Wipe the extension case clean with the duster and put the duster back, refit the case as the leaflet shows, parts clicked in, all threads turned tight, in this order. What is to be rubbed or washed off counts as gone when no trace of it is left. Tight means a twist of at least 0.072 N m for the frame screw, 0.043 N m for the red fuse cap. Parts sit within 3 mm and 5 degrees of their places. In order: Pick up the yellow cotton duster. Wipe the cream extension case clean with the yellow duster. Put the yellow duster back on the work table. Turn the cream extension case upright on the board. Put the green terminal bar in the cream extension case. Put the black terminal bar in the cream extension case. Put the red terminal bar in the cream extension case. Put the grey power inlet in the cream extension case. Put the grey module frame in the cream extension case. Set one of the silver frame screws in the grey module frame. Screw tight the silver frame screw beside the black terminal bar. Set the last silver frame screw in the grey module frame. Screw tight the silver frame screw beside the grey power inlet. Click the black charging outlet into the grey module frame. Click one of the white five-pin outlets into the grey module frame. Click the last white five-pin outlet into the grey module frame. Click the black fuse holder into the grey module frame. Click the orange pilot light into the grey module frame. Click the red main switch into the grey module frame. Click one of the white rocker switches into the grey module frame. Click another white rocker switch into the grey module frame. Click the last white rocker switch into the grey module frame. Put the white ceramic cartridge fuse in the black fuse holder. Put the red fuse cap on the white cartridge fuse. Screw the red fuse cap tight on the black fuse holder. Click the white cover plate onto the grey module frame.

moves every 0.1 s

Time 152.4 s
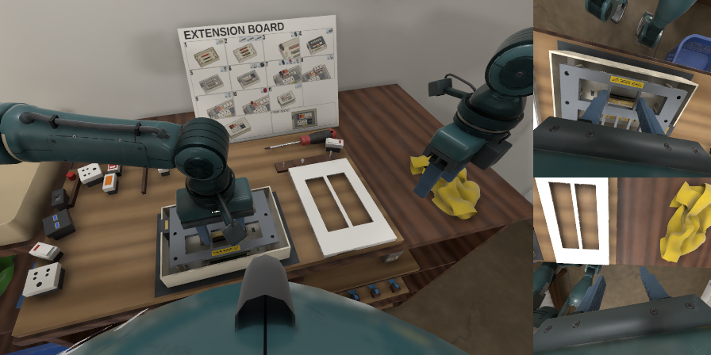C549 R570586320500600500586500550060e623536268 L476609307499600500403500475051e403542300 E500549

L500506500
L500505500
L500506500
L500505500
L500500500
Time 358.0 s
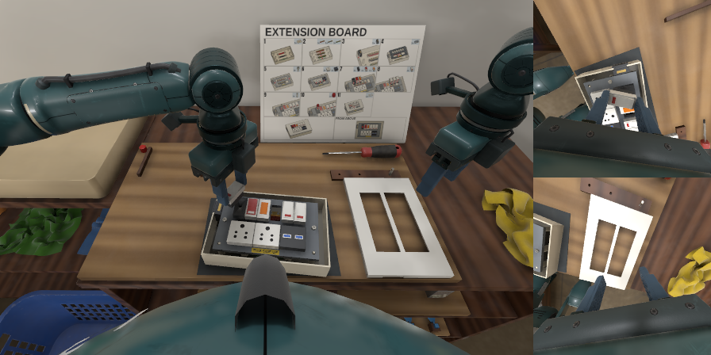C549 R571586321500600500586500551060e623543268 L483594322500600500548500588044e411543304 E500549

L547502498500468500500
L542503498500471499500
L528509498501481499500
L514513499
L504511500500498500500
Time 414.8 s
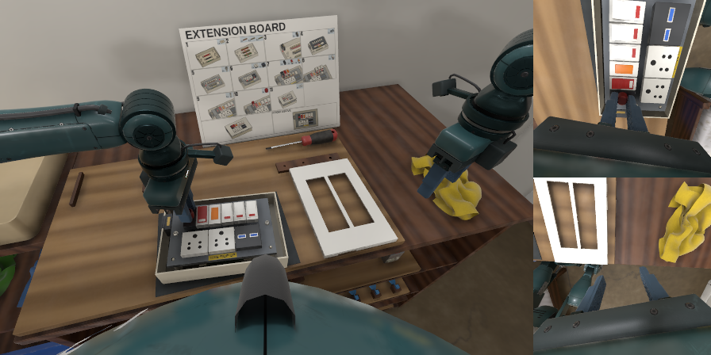C549 R571586320500600500586500551060e623544267 L459604316500600501487501401017e389543290 E500549

L500500500500536500500
L500500500500521500500
L500500500500508500500
hold
hold
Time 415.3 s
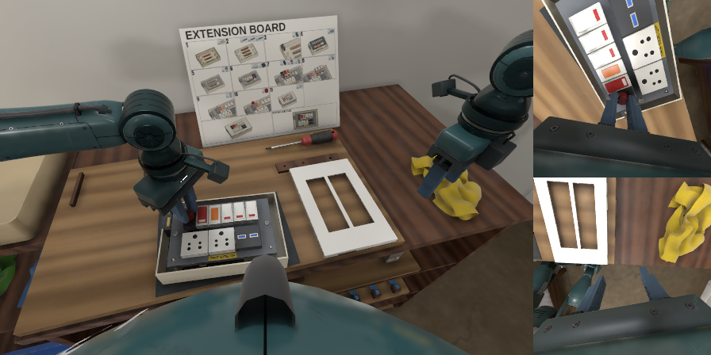C549 R571587320500600500586500551060e623544267 L459604316500600501454501411017e389543290 E500549

L500500500500507500500
L500500500500514500500
L500500500500517500500
L500500500500516501500
L500500500500516501500
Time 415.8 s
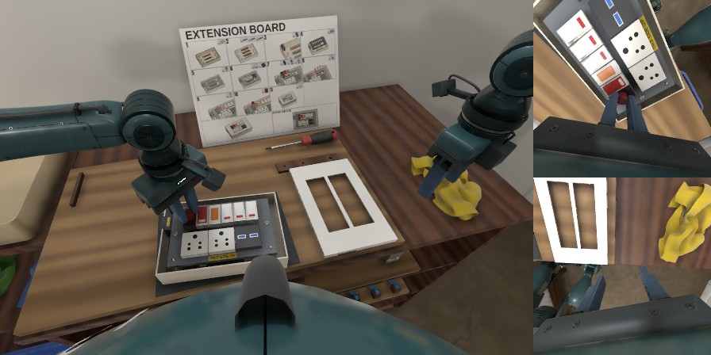C549 R571587320500600500586500551060e623544267 L459604316500600501436501423017e389542290 E500549

L500500500500517500500
L500500500500517500500e499496500
L500500500500517500500
L500500499500517500500
L500500499499517500500
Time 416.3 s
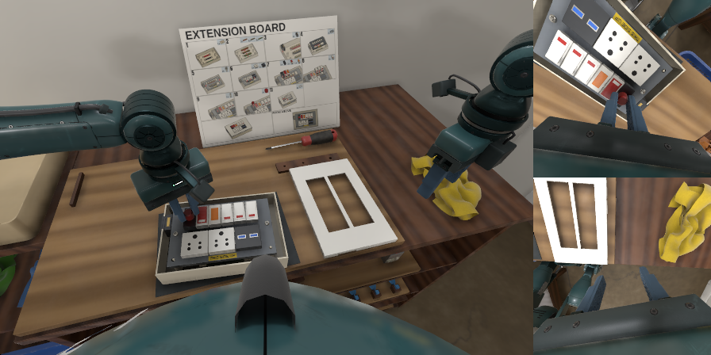C549 R571587320500600500586500551060e623544267 L459604316500600501416501446017e389541290 E500549

L500500500499517500500
L500500500500517500500
L500500500500516500500
L500500500500516501500
L500500500500517501500
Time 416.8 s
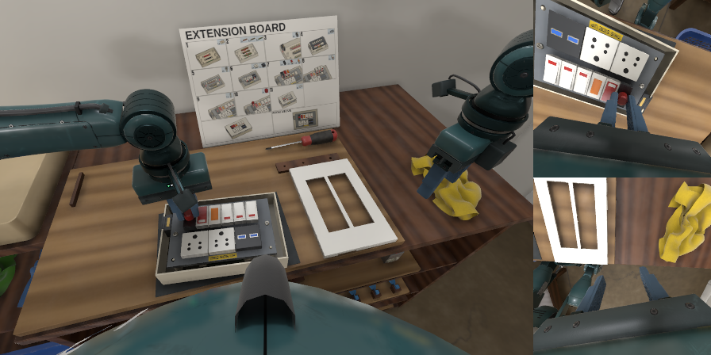C549 R571587320500600500586500551060e623544267 L459604316500600501404500473017e389541290 E500549

L500500500500517500500
L500500500500517500500
L499500500500517500500
L499500500500517500500e500497500
L499500500500516500500
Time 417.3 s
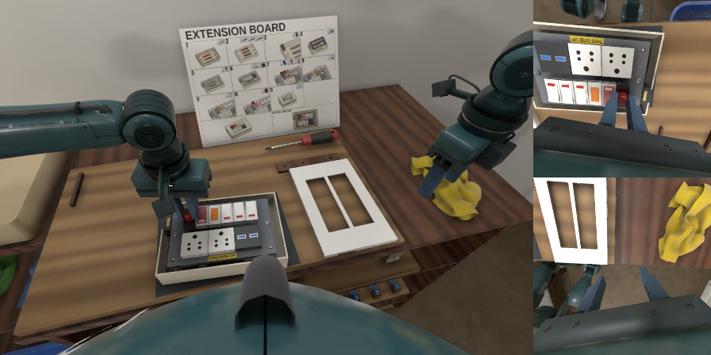C549 R571587320500600500586500551060e623544267 L459604316500600501400500504017e389541290 E500549

L500500500500512501500
L500500500500497500500
hold
hold
hold
hold
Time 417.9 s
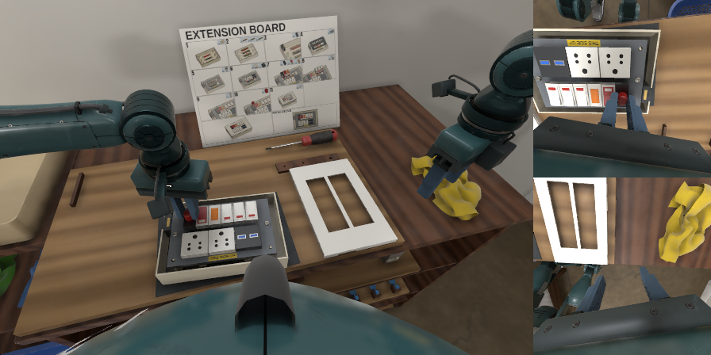C549 R571587320500600500586500551060e623544267 L459604316500600501400500507017e389541290 E500549

L500500500500503500500
L500500500500506500500
L500500500500508500500
L500501500500509500500
hold
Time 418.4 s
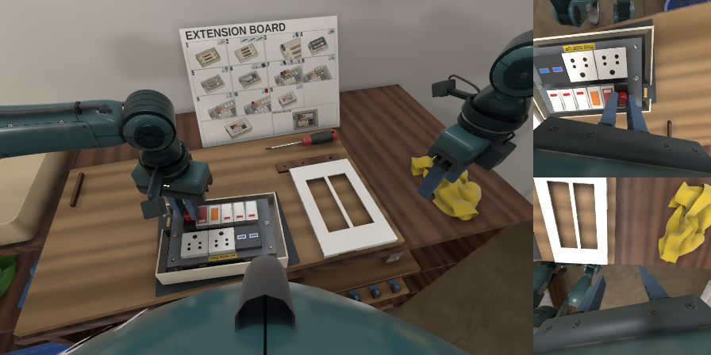C549 R571587320500600500586500551060e623544267 L459604316500600501402500519017e389541290 E500549

hold
hold
L500501500500500500510
L500501500500500500507
hold
hold
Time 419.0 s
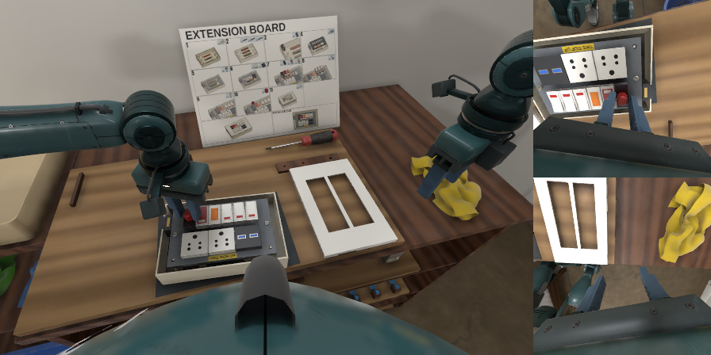C549 R571587320500600500586500551060e623544267 L459604316500600501402500519024e389541290 E500549

R497502502500501500463 L500495500
R491506504500502500500 L500487500
R482512508500504500500 L497478501500499500536
R474518512500506500500 L492472501500498500500
R467523516500507500500 L485474501500491500500
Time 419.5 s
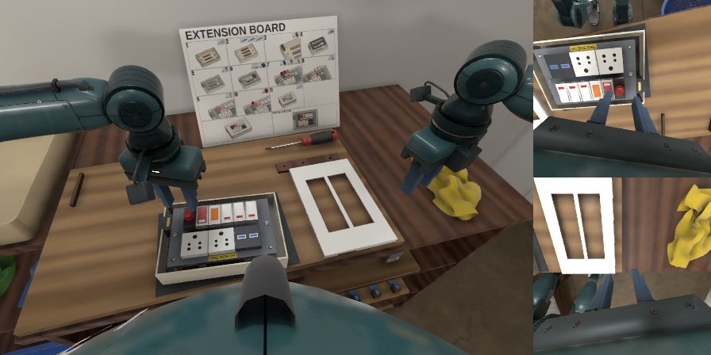C549 R563592324500600500589500545028e619547273 L457595317501600501401500516040e387538289 E500549

R463526517500509500500 L480481502500480500500
R461527518500509500500 L475489502499473500500
R460528519501509500500 L472493503499471501500e483494482
R462526518501509500500 L470495503500470501500
R466524515500508501500 L469496503500470500500
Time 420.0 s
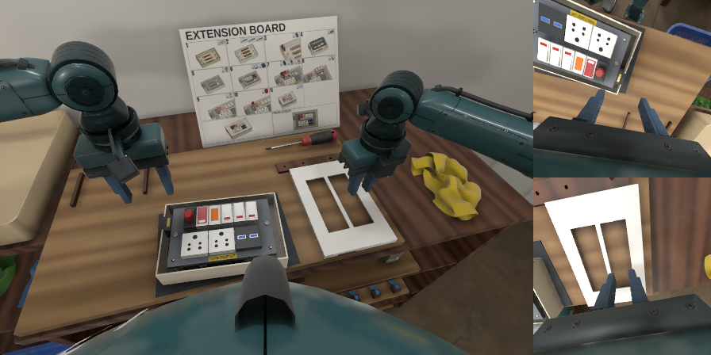C549 R543606333500600500595500530023e605556288 L443590318500600501405500468060e379534281 E500549

R474519512500506501500 L468496503500470500500
R482513509501504500500 L468496503499471500500
R489507505 L469496503499471501500
R495503502500501500500 L469496503500471501500
L472496503500474501500
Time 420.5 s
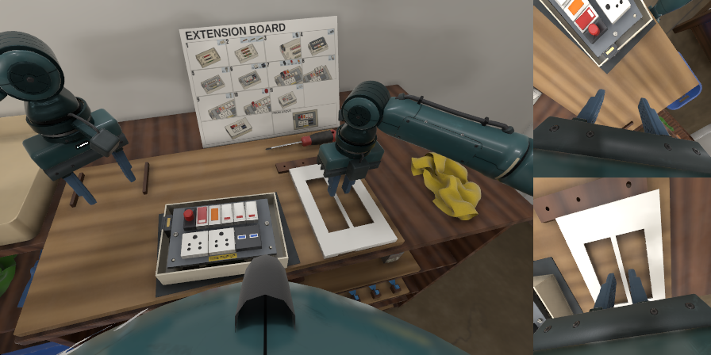C549 R536611337500600500597500524023e597560293 L426588319500600500435500424060e372535270 E500549

L478496502500479500500
L486498501500486500500
hold
hold
L500500500
L500500500500500500500
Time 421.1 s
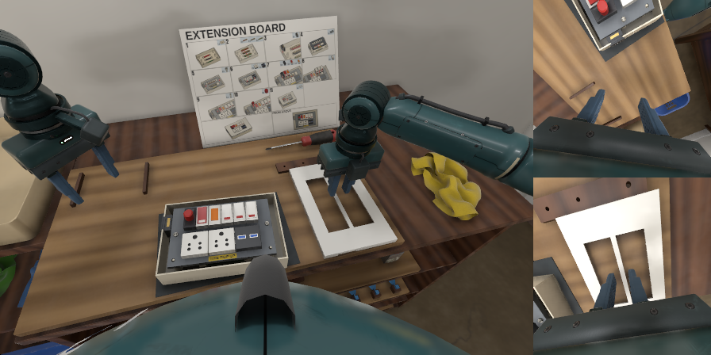C549 R536611337500600500597500524023e597560293 L421587319500600500448500414060e369535265 E500549

hold
hold
R500507500501500500500
R500513501
R500515500
R500512501
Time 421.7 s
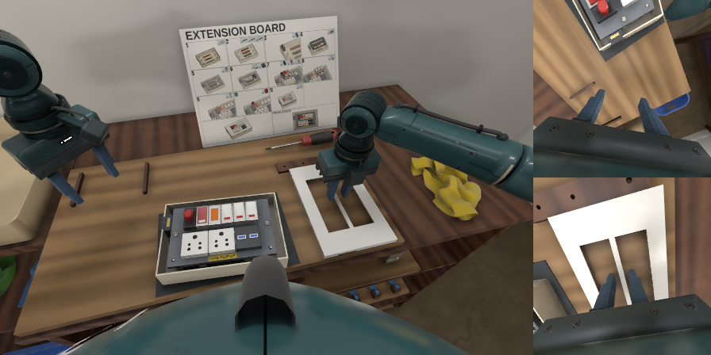C549 R536616337500600500597500524023e597561292 L421587319500600500448500414060e369535265 E500549

R500508500
hold
R500500500
R500499500500500500477
hold
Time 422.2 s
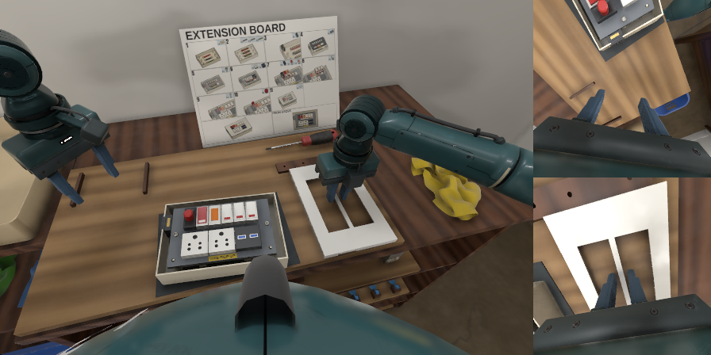C549 R536617337500600500597500524016e597562292 L421587319500600500448500414060e369535265 E500549

R500500500
hold
hold
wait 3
R500491500e503493501
R500480500
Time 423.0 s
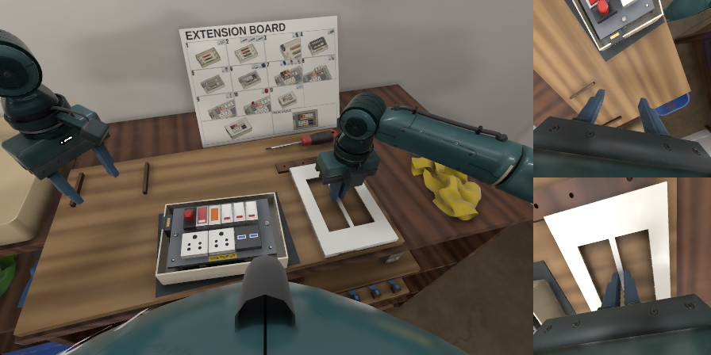C549 R536615337500600501597500524007e597561292 L421587319500600500448500414060e369535265 E500549

R500465500
R499455500
R493454498500496500500
R485462494500491500500
R472477488500482500500
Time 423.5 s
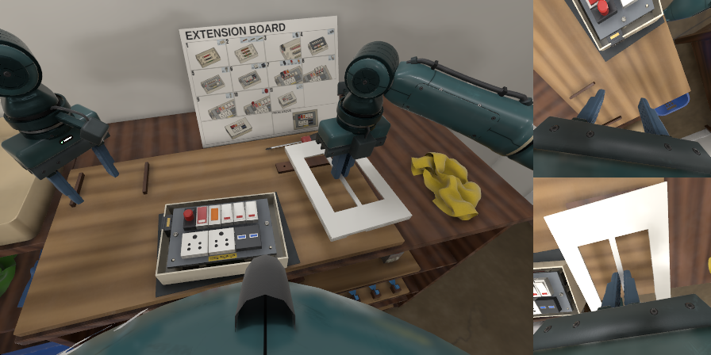C549 R532595335500600501594500533007e596553295 L421587319500600500448500414060e369535265 E500549

R461489483500474500500
R453497481500470500500
R451499480500469500500e467498517
R451500480500469500500e466496516
R452500480500469500500e464498514
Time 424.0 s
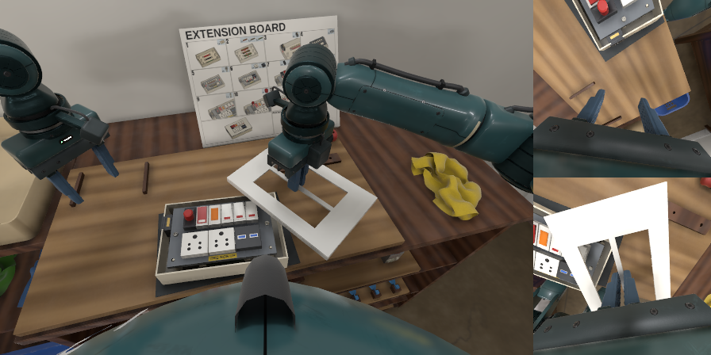C549 R508593325500600501564499577007e581552304 L421587319500600500448500414060e369535265 E500549

R451500479499469501500
R451499479500469501500
R451499480500469500500
R452499480500469500500
R454500481500471500500
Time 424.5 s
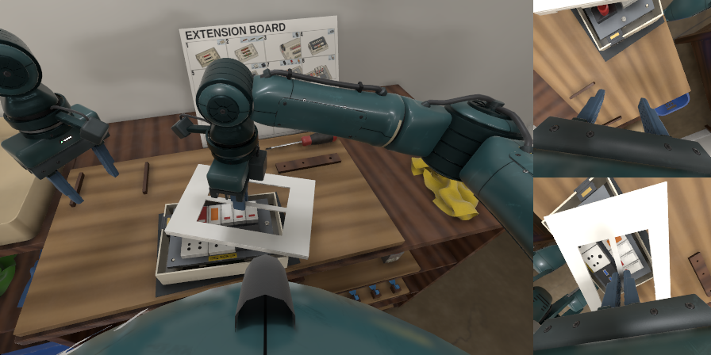C549 R483593314500600500512500599007e559551309 L421587319500600500448500414060e370535265 E500549

R460502483500474501500
R472507488500482501500
R486511494500491500500
R495509498500497500500
hold
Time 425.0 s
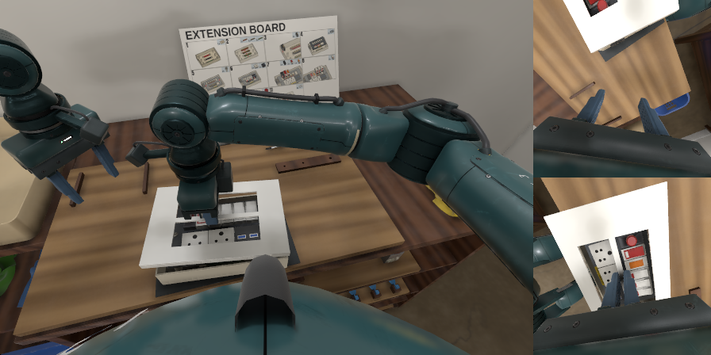C549 R472597310500600500489500599007e547552308 L421587319500600500448500414060e369535265 E500549

hold
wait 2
R501505501500498500500
R501511502500495500500
R501514502
R500513501
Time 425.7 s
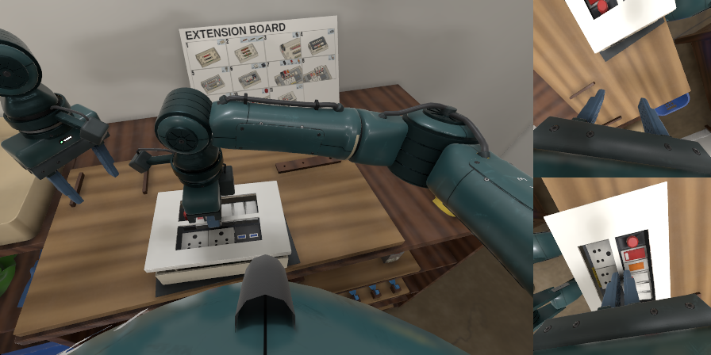C549 R473600310500600500485500599007e548554308 L421587319500600500448500414060e369535265 E500549

R500509500
hold
hold
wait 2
R500500500500500499500
R500502500
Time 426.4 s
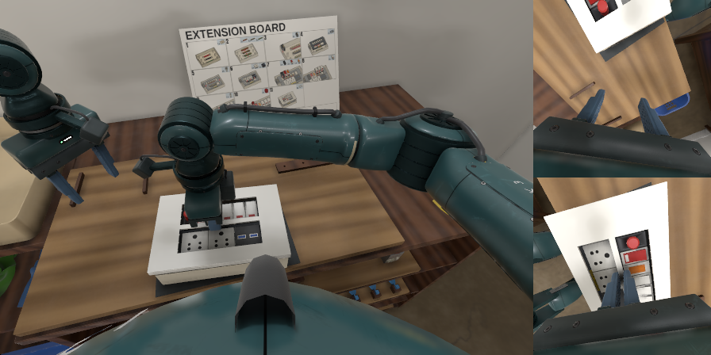C549 R473603311501600500485500599007e548555308 L421587319500600500448500414060e369535265 E500549

R500503500
R500504500
R501503500
R500503500
R500503500
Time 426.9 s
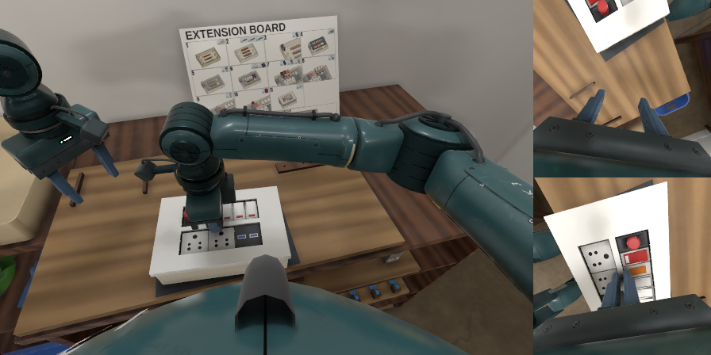C549 R473605311501600500485500599007e548556307 L421587319500600500448500414060e369535265 E500549

R500504500
R500500500
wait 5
R500499500
hold
hold
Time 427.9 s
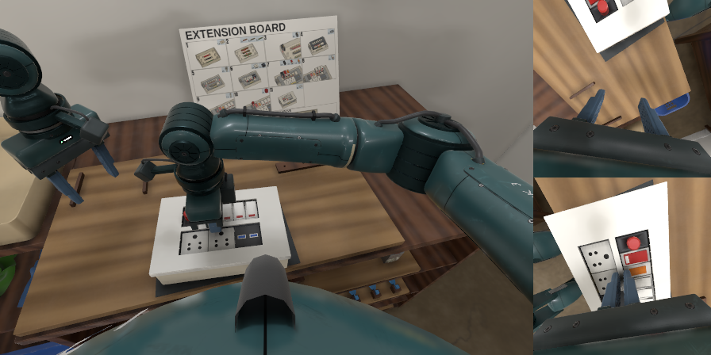C549 R473605311501600500485500599007e547556307 L421587319500600500448500414060e369535265 E500549

R500500500500500500510
R500500500500500500505
hold
hold
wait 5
R500498500
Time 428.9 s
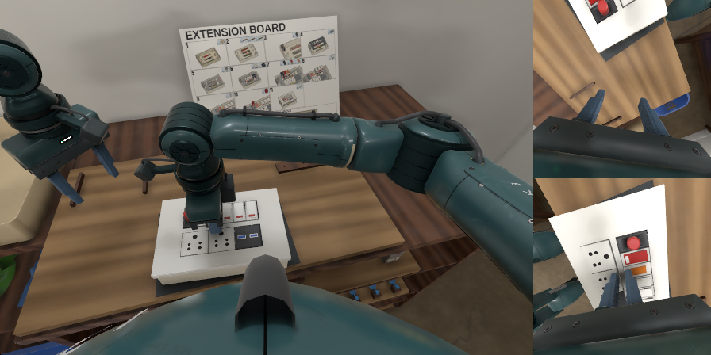C549 R473605311501600500485500599012e547556307 L421587319500600500448500414060e369535265 E500549

R501497500
R504496501
R507496502500500500540
R506497501500500500540
R503499500500500500540
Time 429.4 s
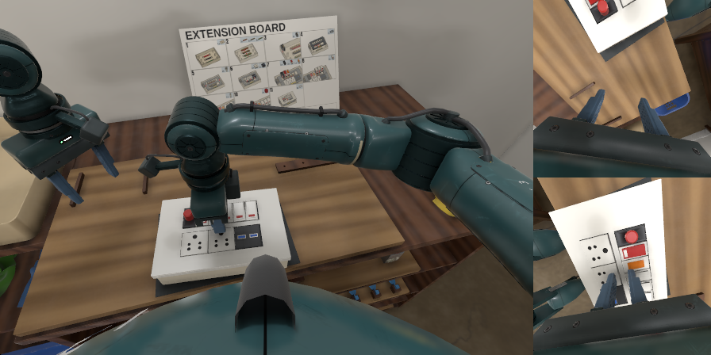C549 R475603311501600500485500599026e549555308 L421587319500600500448500414060e369535265 E500549

R500500500500500500540
R500500500500500500540
R500500500500500500540
R500500500500500499540
R500500500500500499540
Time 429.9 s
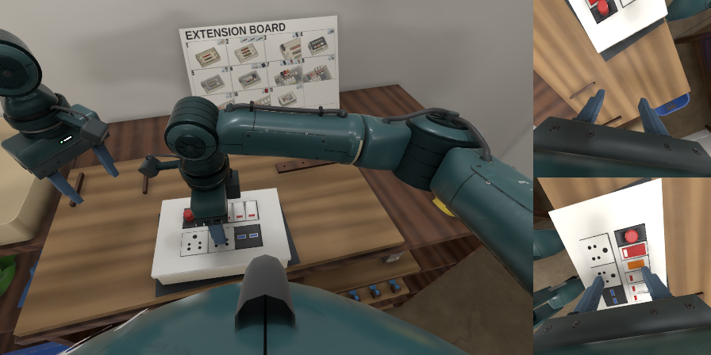C549 R475603311501600500485500599071e549555308 L421587319500600500448500414060e369535265 E500549

R500500500500500500540
R500500500500500500535
hold
hold
hold
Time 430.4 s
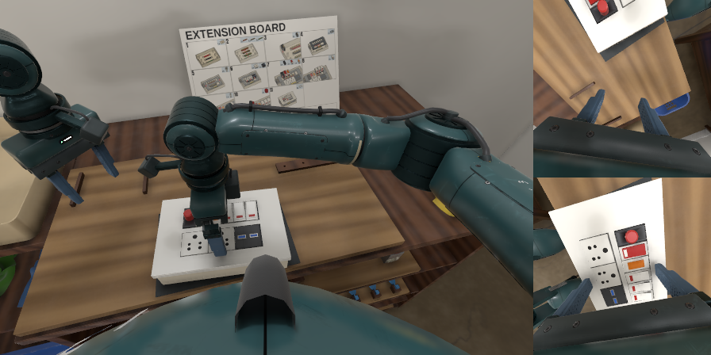C549 R475603311501600500485500599110e549555308 L421587319500600500448500414060e369535265 E500549

hold
hold
R500502500
R500504500
R500504500
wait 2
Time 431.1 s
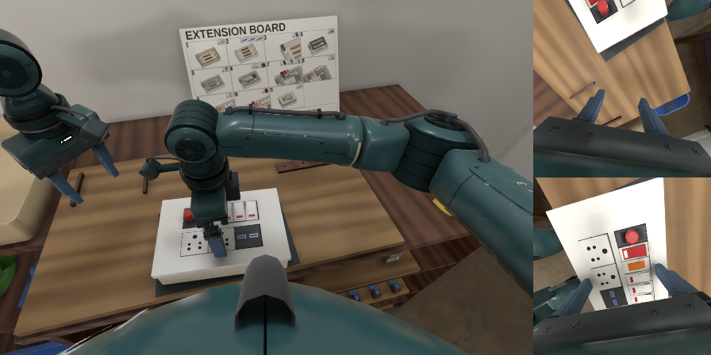C549 R475604311501600500485500599110e549556308 L421587319500600500448500414060e369535265 E500549

hold
R500501500
R500503500
R501505500
R501505500
R500505500
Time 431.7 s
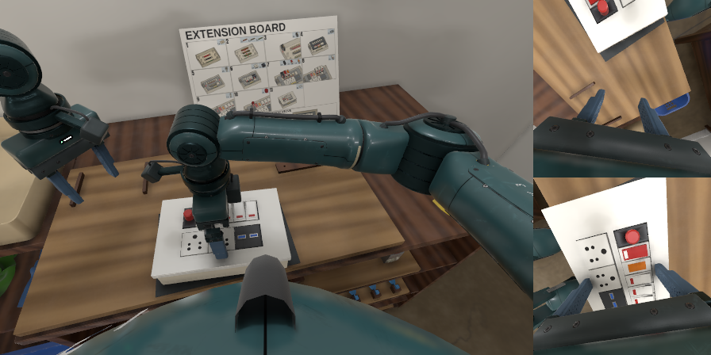C549 R475606311501600500485500599110e549556307 L421587319500600500448500414060e369535265 E500549

R500505500
R500500500
hold
hold
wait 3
R499504500
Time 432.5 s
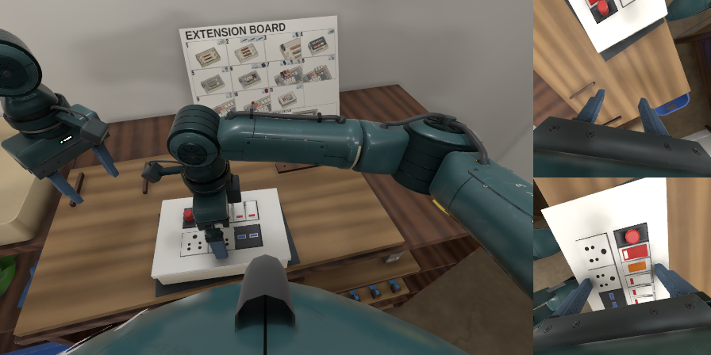C549 R475606311501600500485500599110e549556307 L421587319500600500448500414060e369535265 E500549

R499507500
R500509500
R500512500
R500514500
R500515500
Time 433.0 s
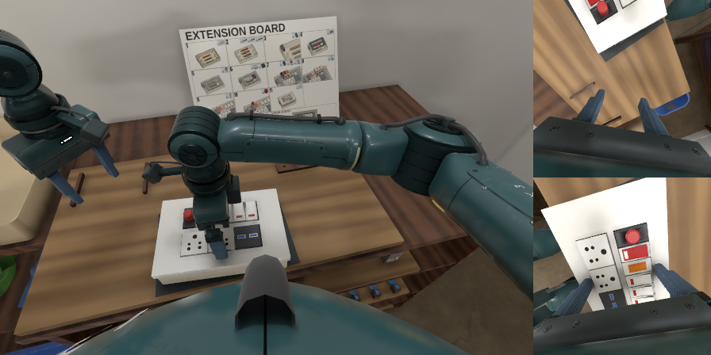C549 R475606311501600500485500599110e549557308 L421587320500600500448500414060e369535266 E500549

hold
R500514500
R500508500
R500502500
R500499500
R500498500
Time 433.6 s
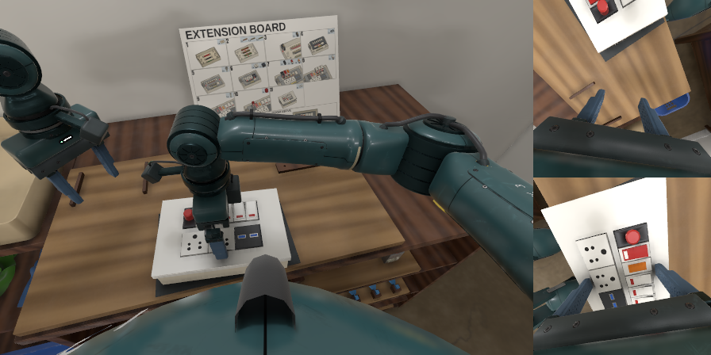C549 R475606311501600500485500599110e549557307 L421587319500600500448500414060e369535265 E500549

R500497500
hold
hold
hold
R500492500 L500500500500493500500
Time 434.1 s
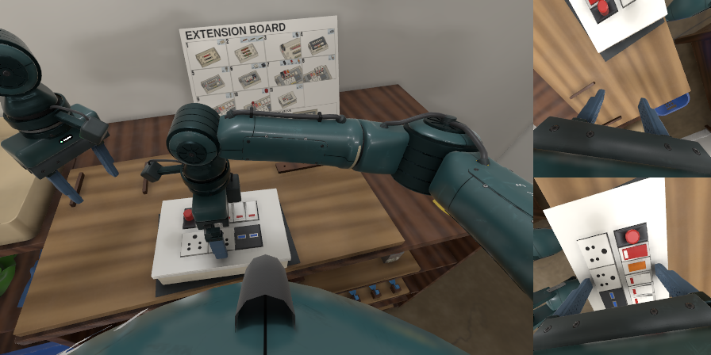C549 R475605311501600500485500599110e549556307 L421587319500600500449500414060e369535265 E500549

R501482500 L500500500500485500500
R507470501500502500500 L500500500500478500500
R517466502500505501500e517481505 L500500500500474500500
R533474504500511500500e533478504 L500500500500473500500
R546486505500517500500e547484500 L500500500500473500500
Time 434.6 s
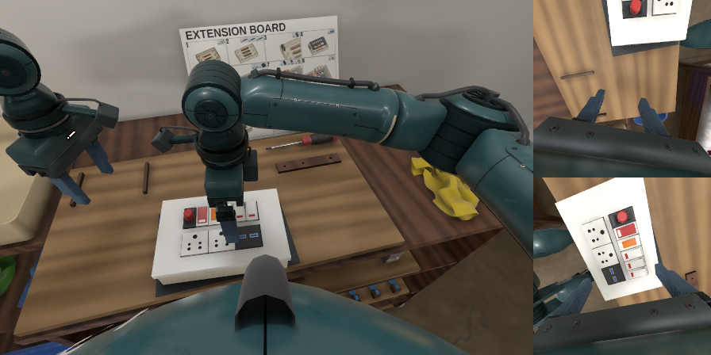C549 R485592312501600501496499600110e556549309 L421587319500600500489500401060e369535265 E500549

R553494506500520500500e553493495 L500500500500473500500
R555497506500520500500 L500501499499473500500
R555498505499519500500 L500500500499473500500
R555498505499519500500 L500500500500473501500
R555498505500520499500 L501500500500473501500
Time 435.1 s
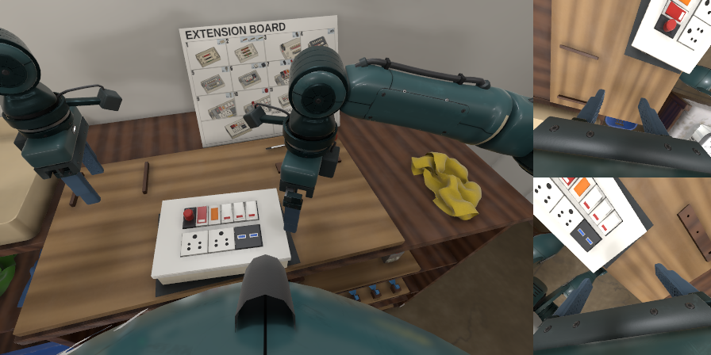C549 R513590315500600500531500595110e584547303 L421586319500600500537500407060e369535265 E500549

R555498506500520499500 L501500499500473500500
R555498506500519500500 L500500500500478500500
R555498505499519500500 L499500500500484500500
R555497505499519499500e540493467 L500500500500491500500e501496499
R555498506500520499500e537491465
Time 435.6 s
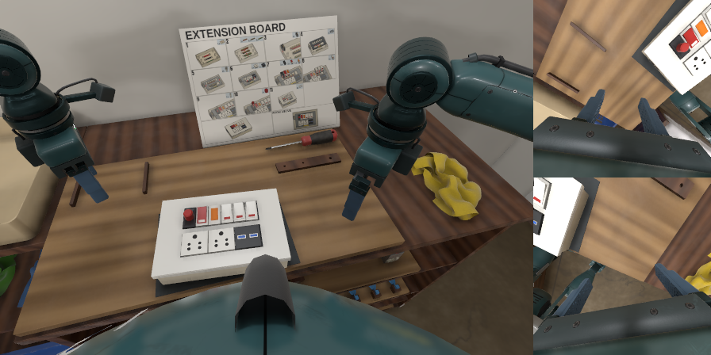C549 R542588318500600500562500578110e607546288 L421587319500600500563500422060e369535265 E500549

R555498506500519500500 L500500500
R554498505500519500500
R550497504500517499500
R543498504500515499500
R532499504500512500500
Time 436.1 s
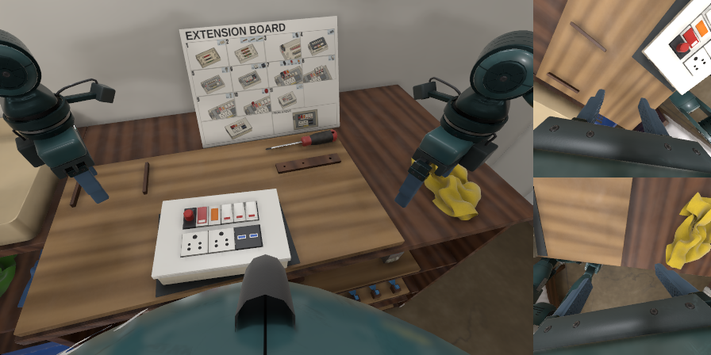C549 R567587320499600500583500555110e621543271 L421587319500600500563500422060e369535265 E500549

R521499502500508500500
R510499501
hold
hold
R500500500
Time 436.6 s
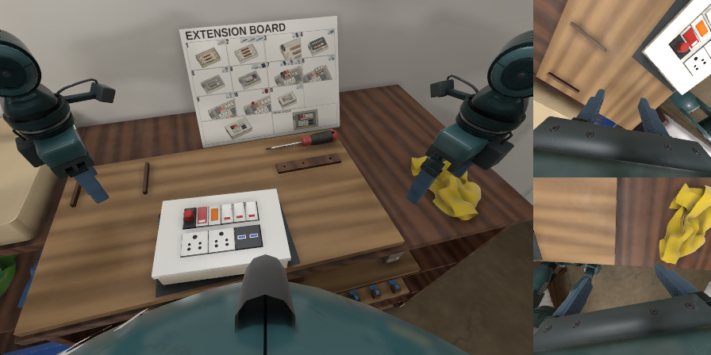C549 R571587321499600500586500551110e623542267 L421587319500600500563500422060e369535265 E500549

hold
hold
hold
hold
hold
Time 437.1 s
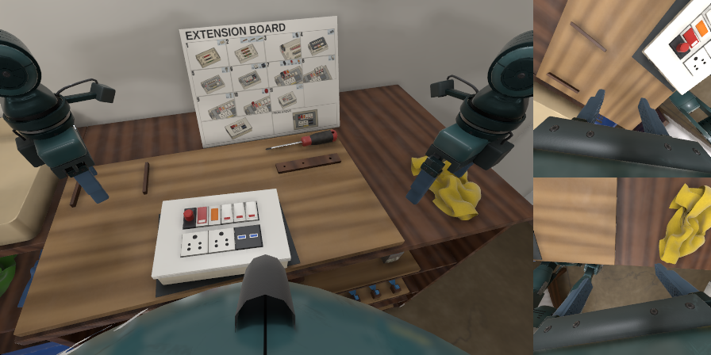C549 R571587321500600500586500551110e623542267 L421587319500600500563500422060e369535265 E500549

done
